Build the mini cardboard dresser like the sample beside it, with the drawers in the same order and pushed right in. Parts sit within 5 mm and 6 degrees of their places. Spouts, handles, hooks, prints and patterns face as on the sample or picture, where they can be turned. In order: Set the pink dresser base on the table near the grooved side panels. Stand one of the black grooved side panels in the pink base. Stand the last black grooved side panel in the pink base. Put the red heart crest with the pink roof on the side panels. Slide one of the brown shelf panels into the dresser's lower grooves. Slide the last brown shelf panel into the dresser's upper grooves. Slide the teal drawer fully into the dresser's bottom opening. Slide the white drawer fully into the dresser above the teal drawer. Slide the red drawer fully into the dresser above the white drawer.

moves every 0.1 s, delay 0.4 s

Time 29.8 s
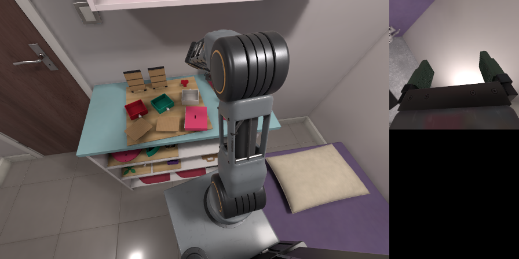C556 R547601372590543492520476595094e520538305

hold
B503500494
B512500480
B522499460
R501501502 B530498445
B533498441
B530499449
B523499461
B512500479
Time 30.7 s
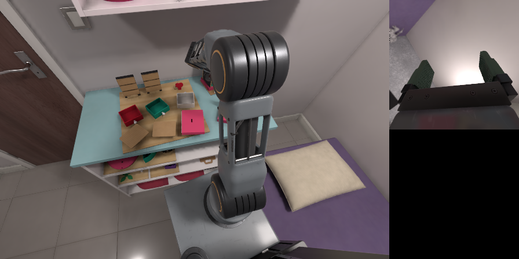C556 R547601372590543492520476595094e520538303

R500499499
R499499499
hold
hold
hold
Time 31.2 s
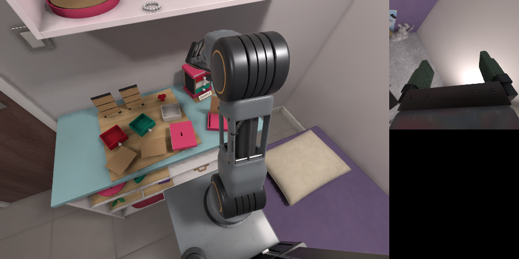C556 R547601372590543492521476595094e520538304

hold
R499503501500500502460
R497507503499499504460
R494514508498497509460
R491522511497496513500
R489527513497495517460
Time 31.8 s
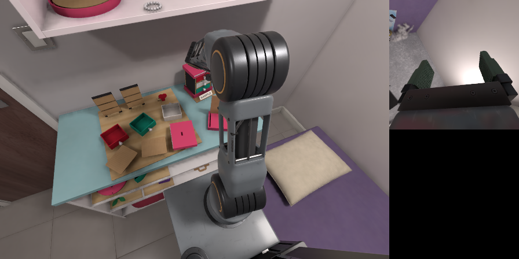C556 R547601373589544492521476595094e520538305

R488528514497494518460
R488529515497494519500
R488529515497495518500
R487529515497495518500
R487528514497494518500
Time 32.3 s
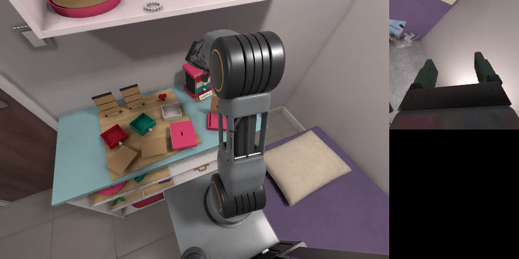C556 R543611377579561495519484597067e520540308

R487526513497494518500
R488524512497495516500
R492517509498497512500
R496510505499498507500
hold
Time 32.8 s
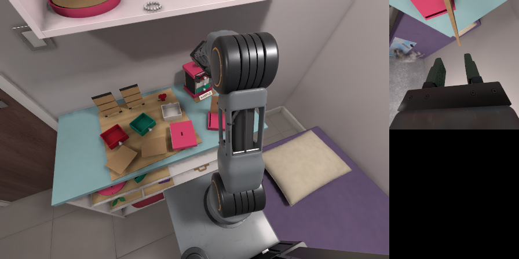C556 R536626385555583497512495599040e521543314

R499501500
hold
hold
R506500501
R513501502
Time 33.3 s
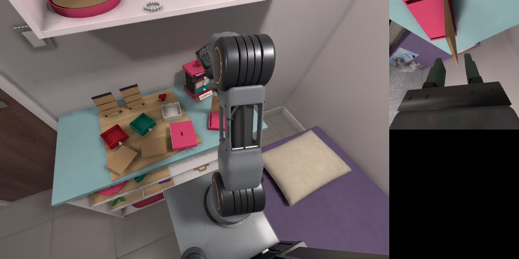C556 R533632388542591497509500600040e522545317

R524502503499500501500
R532503504
R530505503
R522509502
R515515500
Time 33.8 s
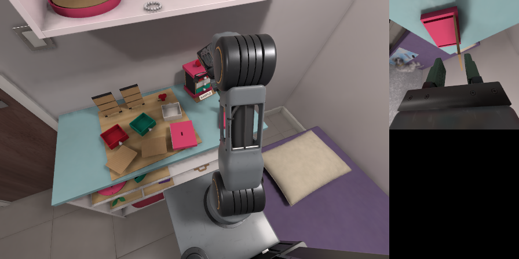C556 R536633389542591497508500600040e524545318

R512521499
R511524498
R510523499
R507517499500501500500
R504510500
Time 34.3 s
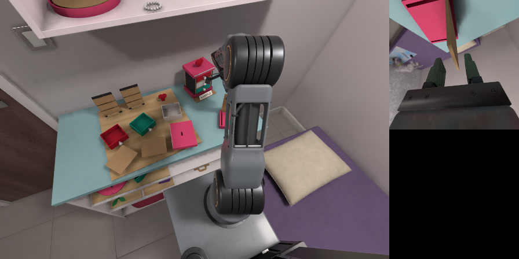C556 R549639390541591496509501600040e528547321

R502503500
hold
hold
R499500500500500500460
hold
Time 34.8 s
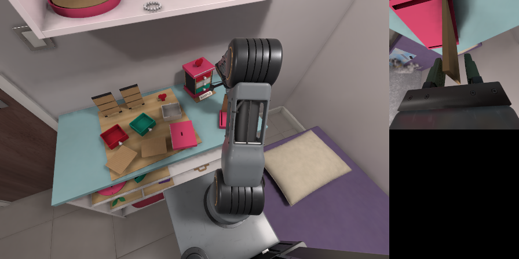C556 R553647389541591495509501600040e530550324

R500500500
hold
hold
hold
hold
hold
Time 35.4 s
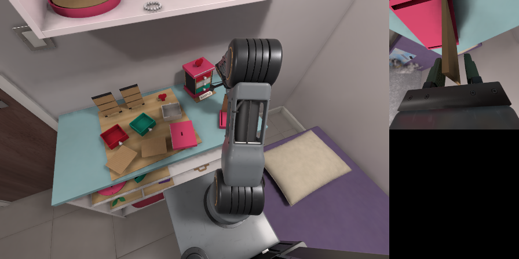C556 R553647389541591495509501600030e530550324

hold
hold
R500499499
R499490499
R496481498499499500500
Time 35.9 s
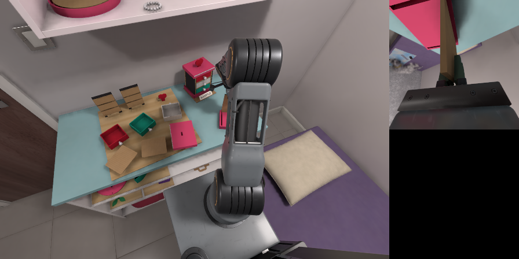C556 R553647389541591496509500600006e530550324

R485475494500498500500
R472475489500497500500
R460476485500495500500
R454478483500494500500
R451480481499494500500
R450481481499494500500
